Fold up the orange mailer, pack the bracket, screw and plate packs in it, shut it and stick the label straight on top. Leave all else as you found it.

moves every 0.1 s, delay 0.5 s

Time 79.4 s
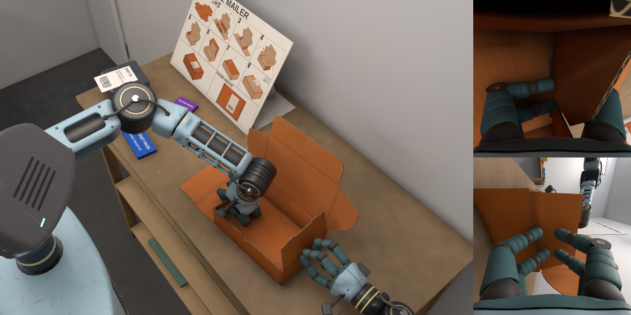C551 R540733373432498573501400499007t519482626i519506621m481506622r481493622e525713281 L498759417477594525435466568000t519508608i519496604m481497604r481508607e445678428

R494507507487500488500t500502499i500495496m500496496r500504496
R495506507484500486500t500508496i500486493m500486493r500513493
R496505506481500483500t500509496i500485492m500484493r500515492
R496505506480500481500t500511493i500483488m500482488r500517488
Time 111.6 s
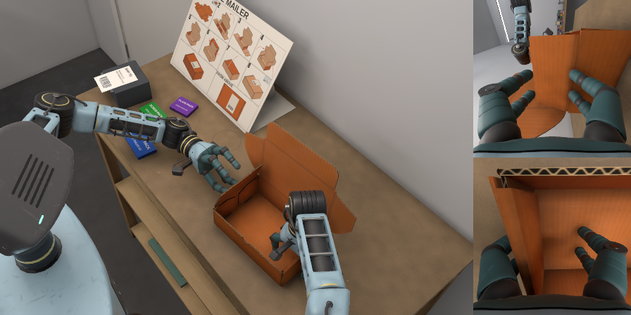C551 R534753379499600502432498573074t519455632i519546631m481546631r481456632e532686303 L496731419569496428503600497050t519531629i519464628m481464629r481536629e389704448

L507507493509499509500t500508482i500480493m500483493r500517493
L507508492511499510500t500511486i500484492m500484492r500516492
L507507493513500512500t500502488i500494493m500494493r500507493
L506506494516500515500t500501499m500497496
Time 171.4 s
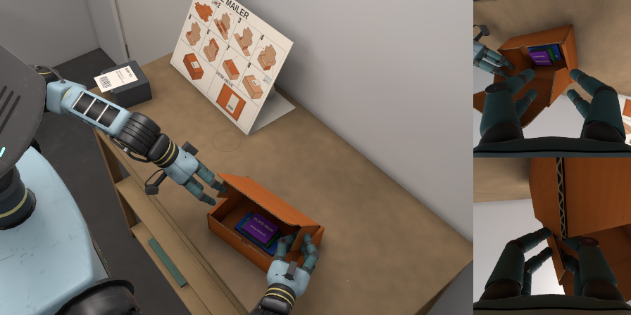C551 R535730376537514592408490539000t518492630i519507631m481508631r481494630e484707257 L482714405559581497468526591056t519536631i519464631m481464631r481536631e385676446

L486482516521536502500
L488481514520535503500
L493480511519533504500
L509475500516526509500
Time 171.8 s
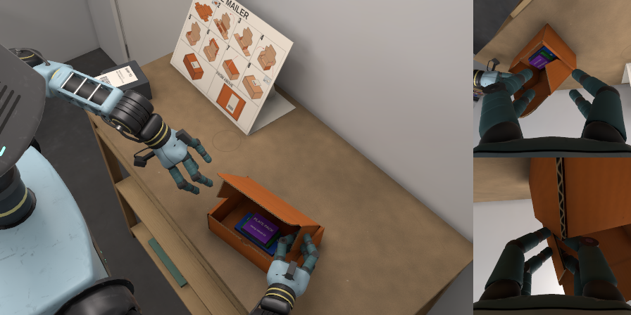C551 R535730376537514592408490539000t518492630i519507631m481508631r481494630e484707257 L478709410555583494503506600057t519537631i519463631m481464631r481537631e379668448

L527469486512516515500e577500507
L541465475510508520500
L547463469510504522500
L550472466509503519500
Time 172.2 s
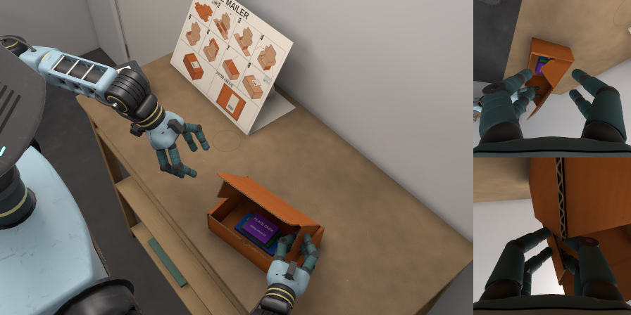C551 R535730376537514592408490539000t518492630i519507631m481508631r481494630e484707257 L474703415550586492542484589057t519537631i519463631m481464631r481537631e376662449

L553485465507502515500
L555497466504501510500
L557505467503500507500
L558508468502500506500
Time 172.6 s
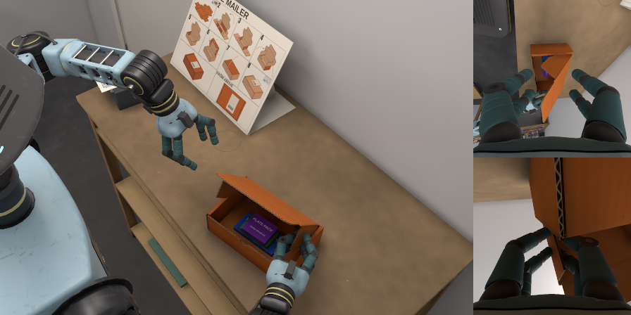C551 R535730376537514592408490539000t518492631i519507631m481509631r481494630e483707257 L484692410530595496562484576057t519537631i519463631m481464631r481537631e405661450

Rr500508497 L559509468502500505500
L559510468502500505500
L558509468502500504500
L543508476502500502500
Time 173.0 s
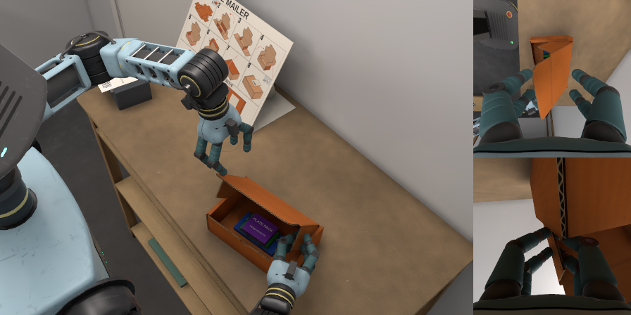C551 R535730376537514592408490539000t518492631i519506631m481509631r481495630e483707257 L500689401515599501566489574057t519537631i519463631m481464631r481537631e433656438

L524505486
hold
hold
L499500502500500499500
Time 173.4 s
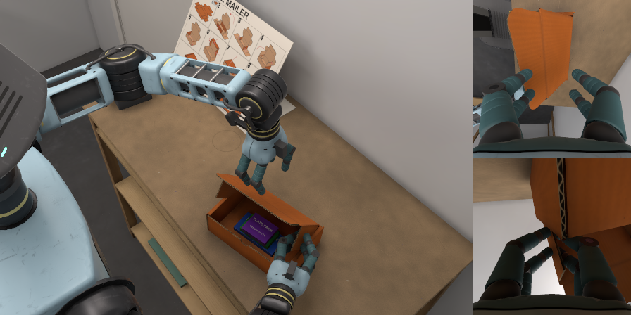C551 R535730376537514592408490539000t518492631i519506631m481509631r481495630e483707257 L520692391506600503567493574057t519537631i519463631m481464631r481537631e451652419

hold
hold
hold
L492504496501498499500
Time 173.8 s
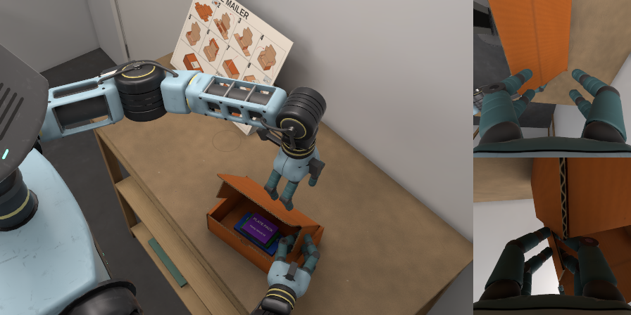C551 R535730376537514592408490539000t518492631i519506631m481509631r481495630e483707257 L528693386505600505567493574057t519537631i519463631m481464631r481537631e455650411

L485509491503497497500
L481513487506496495500
L480514484509497492500
L482516483512499489500
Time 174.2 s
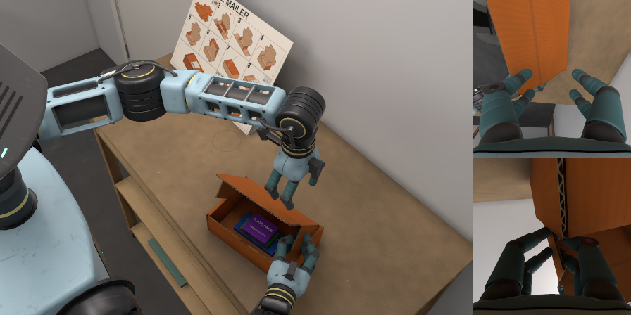C551 R535730376537514592408490539000t518492631i519506631m481509631r481495631e483707257 L529693386505600505567493574057t519537631i519463631m481464631r481537631e455650411

L483519483515500487500
L486523485517500485500m500498500
Rt500508497i500487493 L489526489518500484500
L494528495517500485500i500497500m500496500
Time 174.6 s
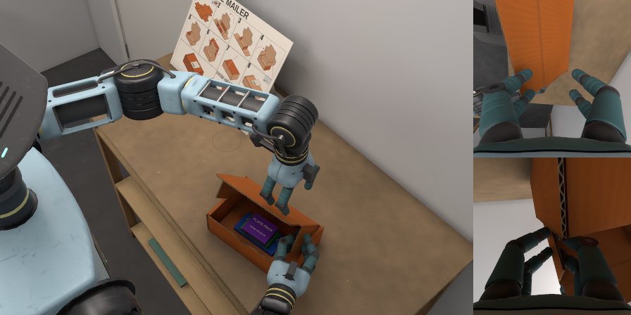C551 R535730376537514592408490539000t518492631i519506631m481509631r481495631e483707257 L525696383508599510564487576057t519537631i519463631m481464631r481537631e453653415

L498527500515500487500i500496500m500496500
L499514500508500493500i500496500m500495500
L497499499501500500500i500495500
L496487498496500504500
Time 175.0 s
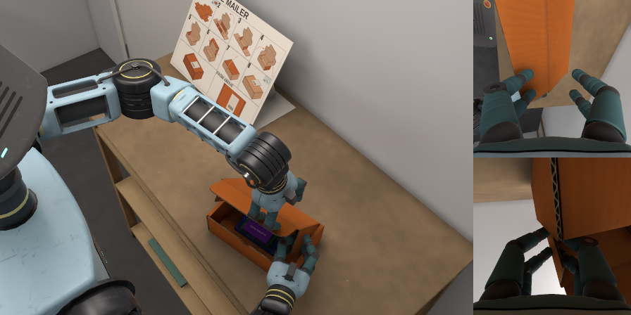C551 R535731375537514592408490539000t518491632i519506630m481509631r481495630e483707257 L520702378523593527560464572055t519537631i519465631m481466631r481537631e452655416

Rt500507497i500491495m500486493r500506497 L496483498494500505500i500494501
Rt500502499i500497499m500495498r500502499 L497486499
Rt500499500i500501500m500501500r500499500
Rt500497500i500503500m500503500r500497500 L499496501499500501500m500501500
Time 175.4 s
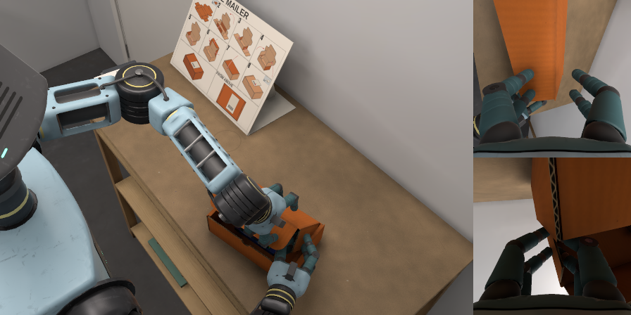C551 R535730376537514592408490538000t518491632i519506630m481509631r481494631e483707257 L520708378534585540555448566055t519537631i519465631m481463631r481537631e453656415

Rt500495500i500505500m500505500r500495500 Li500498500m500502500
Rt500489499i500513500m500511499r500486500
Rt500492499i500511500m500509499r500488500 Li500499500
Ri500508500r500492500
